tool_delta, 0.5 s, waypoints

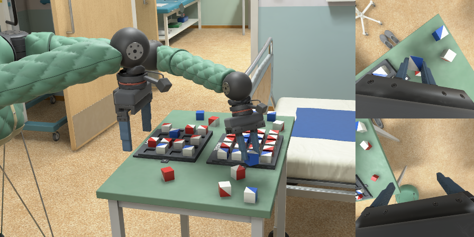R -117 426 1046, 0 100 0, -31 0 -95, 110. L 185 615 1318, 15 94 -32, -92 1 -40, 31. Camera 695, -2 35 94, 100 5 0

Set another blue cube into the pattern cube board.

R500501500500500500500 L397514448490499524490
